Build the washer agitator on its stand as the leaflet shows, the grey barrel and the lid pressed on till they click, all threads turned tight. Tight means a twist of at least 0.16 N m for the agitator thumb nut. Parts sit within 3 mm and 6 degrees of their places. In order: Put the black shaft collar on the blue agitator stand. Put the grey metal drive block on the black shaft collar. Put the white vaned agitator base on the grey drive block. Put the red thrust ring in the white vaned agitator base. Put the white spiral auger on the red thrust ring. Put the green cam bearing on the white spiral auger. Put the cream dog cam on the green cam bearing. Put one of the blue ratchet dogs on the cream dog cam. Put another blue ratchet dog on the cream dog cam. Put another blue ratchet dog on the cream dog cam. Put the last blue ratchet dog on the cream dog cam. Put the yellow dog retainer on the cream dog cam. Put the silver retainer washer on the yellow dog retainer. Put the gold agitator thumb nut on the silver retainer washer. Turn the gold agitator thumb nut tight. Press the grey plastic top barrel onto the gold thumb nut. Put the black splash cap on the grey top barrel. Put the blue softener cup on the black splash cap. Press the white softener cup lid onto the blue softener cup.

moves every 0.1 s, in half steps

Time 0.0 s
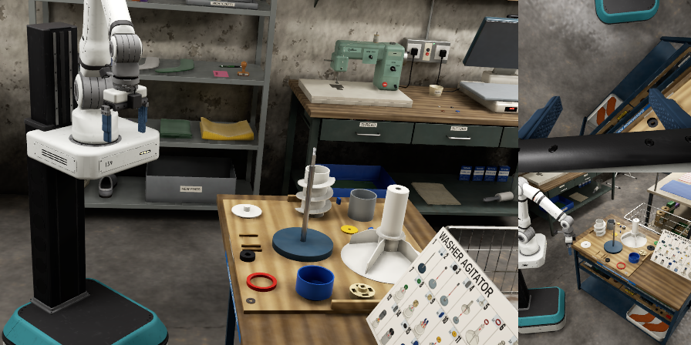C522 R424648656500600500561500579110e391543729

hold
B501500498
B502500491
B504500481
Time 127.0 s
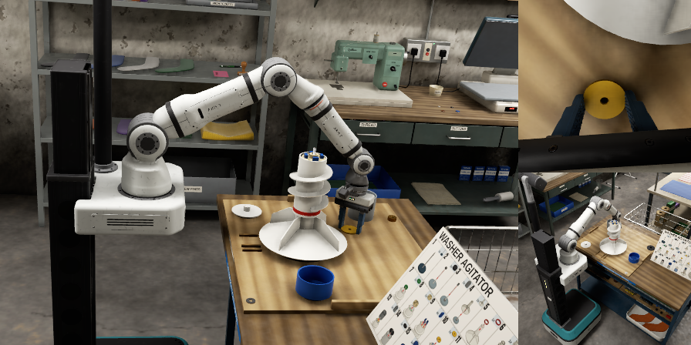C522 R592728702499600500414499551049e524608693

R499490501
R500476500
R499438499
R496402496
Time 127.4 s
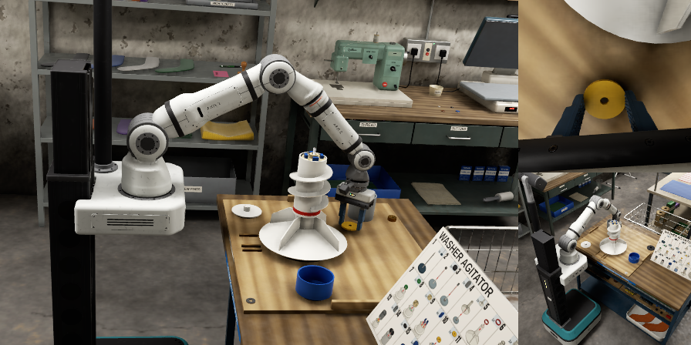C522 R592723702499600500414499551049e521604693

R489376492
R484372487
R479370482
R470372476
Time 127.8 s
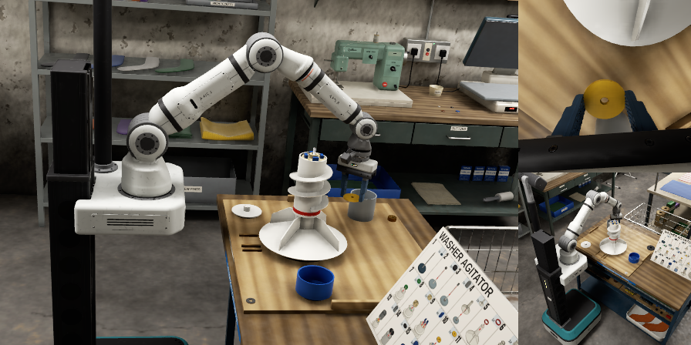C522 R589697700499600500414499551049e511589690

R463374472
R457380466
R450386459
R443390452
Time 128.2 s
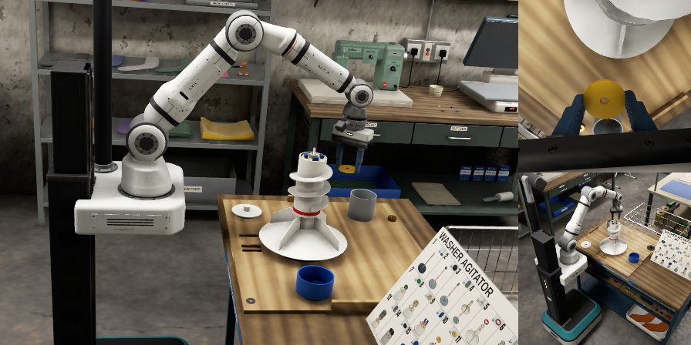C522 R580671693499600500414499551049e496575686

R435398447
R429408441
R419420434
R416434431
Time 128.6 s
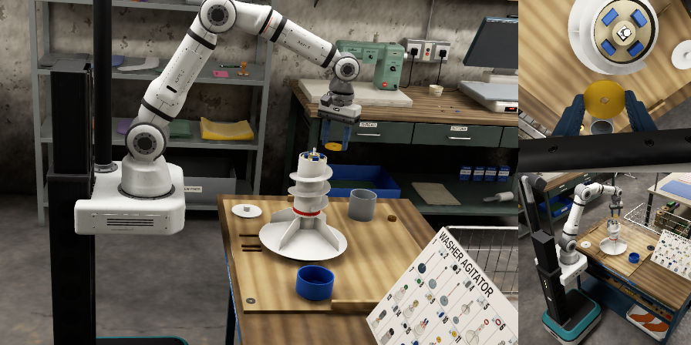C522 R566652681499600500414499551049e478564681

R423460438
R440482452
R466500472
R486506486
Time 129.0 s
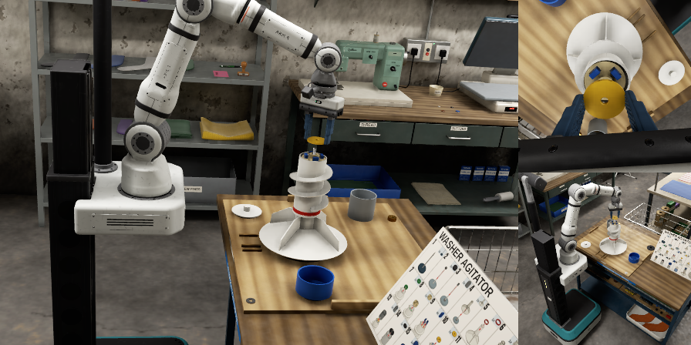C522 R553646670499600500414499551049e465559678

R497510494
R499508499
hold
hold
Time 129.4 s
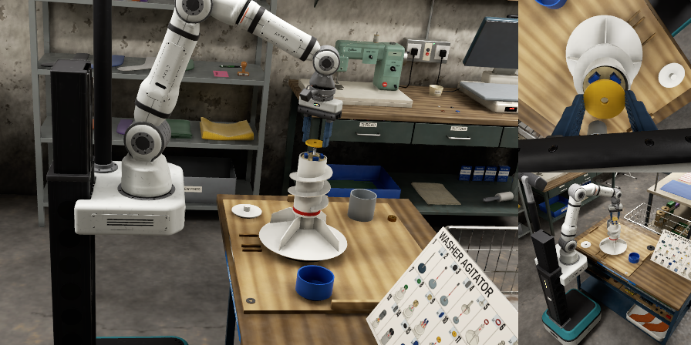C522 R552648670499600500414499551049e465559678

R500500500
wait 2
R500502500
R500504500
R500506500
R500508500
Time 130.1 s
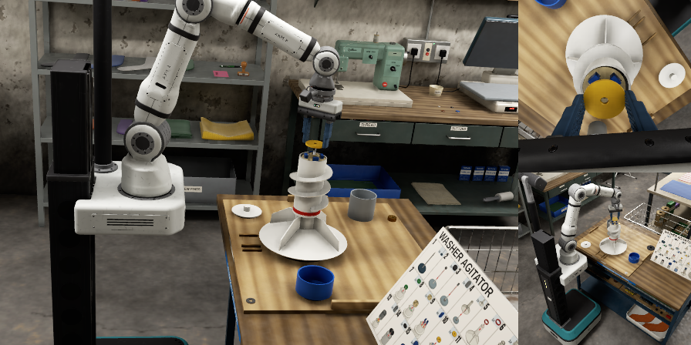C522 R552649670499600500414499551049e466560678

R500510500
R500510500
R500510500
R500510500
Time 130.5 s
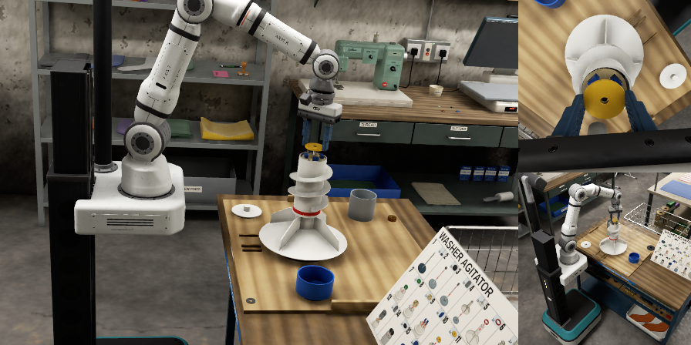C522 R552651670499600500414499551049e466560678

R500510500
R500510500
R500510500
R500510500
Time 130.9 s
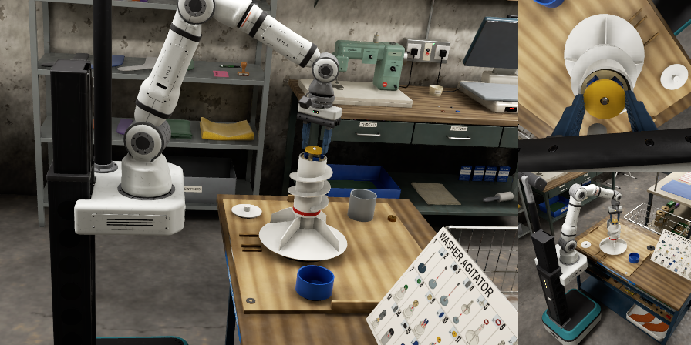C522 R552653670499600500414499551049e467560678

R500510500
R499510499
R499508499
R500504500
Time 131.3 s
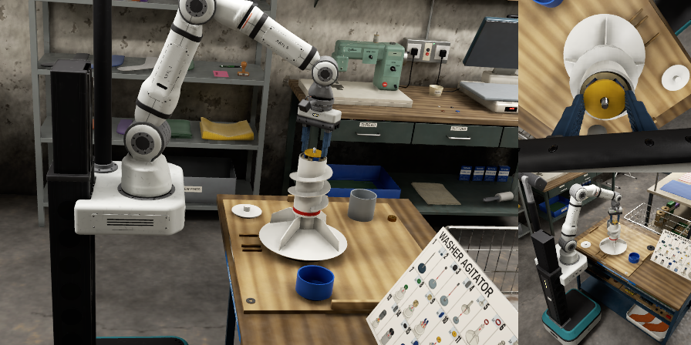C522 R552655670499600500414499551049e468560678

hold
R500502500
R500502500
hold
R500502500500500500514
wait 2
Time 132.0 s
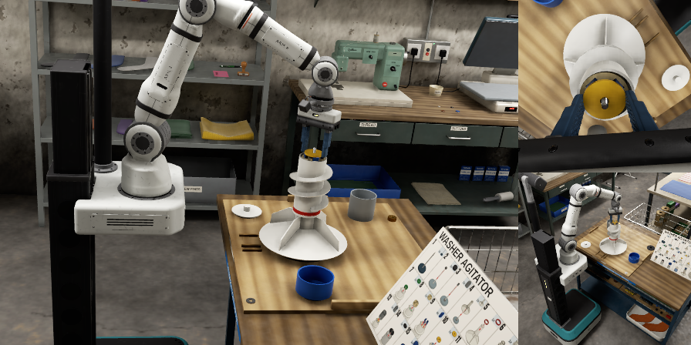C522 R552655670499600500414499551055e468560678

hold
R500498500
R500492500
R499482499
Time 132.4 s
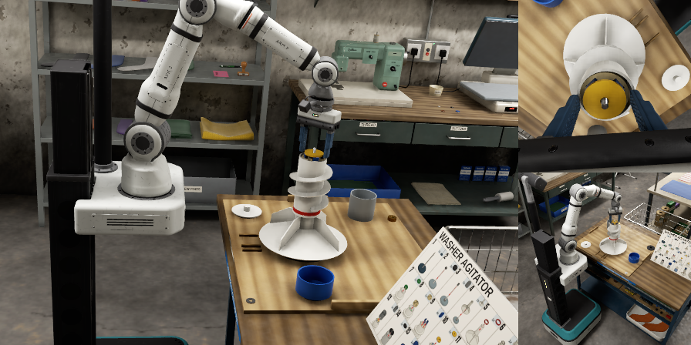C522 R552655670499600500414499551063e468560678

R494464492
R489454480500500500475
R476476451
R463514424500502500500
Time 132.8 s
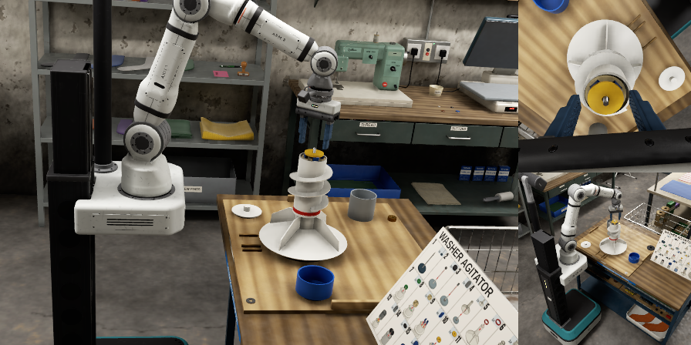C522 R550648665499600500414499551056e464559677

R454548407500504500500
R451566404
R451576404500502500500
R454582407500504500500
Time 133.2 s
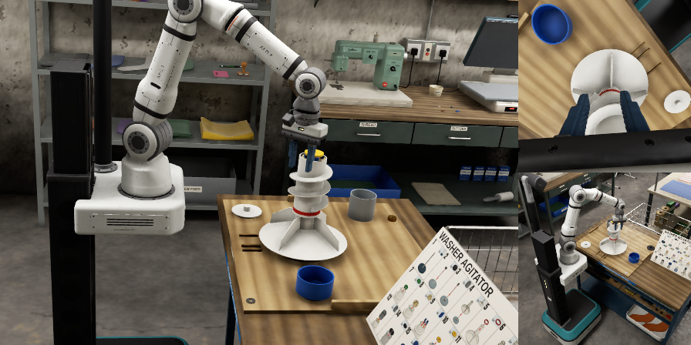C522 R540661645499600501415499553038e463559672

R456584408497504500500
R456586411497504500500
R456588411497504500500
R456590411500504500500
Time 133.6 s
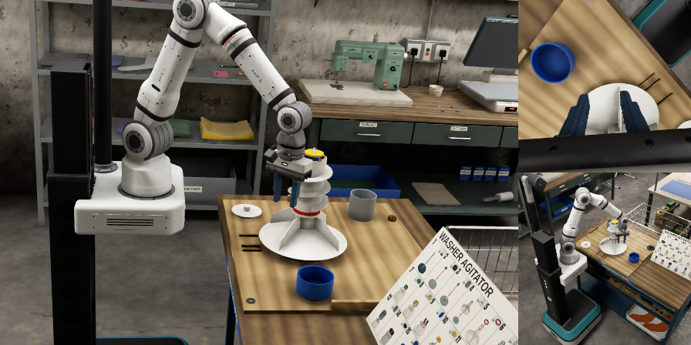C522 R531679627499600501417499555038e468562663

R457592415500504500500
R459592417
R460594418497504500500
R460596418
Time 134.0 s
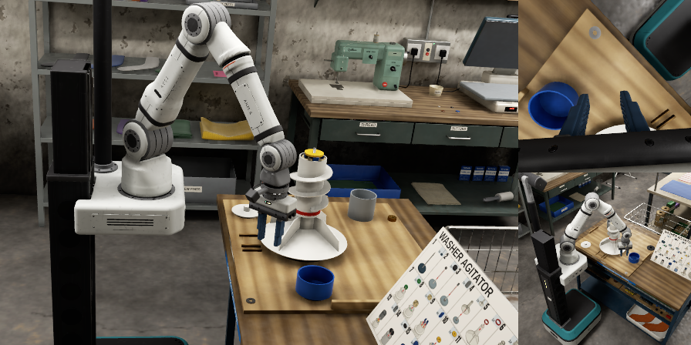C522 R522698609500600501418499558038e476569648

R461600422499502501500
R466600432499502501500
R476584451
R486560472499502499500
